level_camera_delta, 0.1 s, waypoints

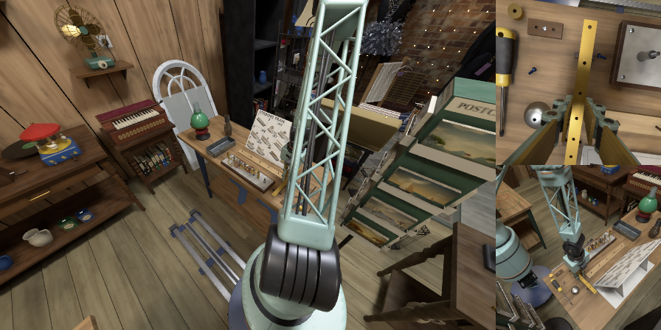R 243 771 657, 0 100 0, -74 0 67, 21. Base. Camera 1597, 0 70 71, 100 0 0

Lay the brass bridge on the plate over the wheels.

R490433500500500500479 B500500500
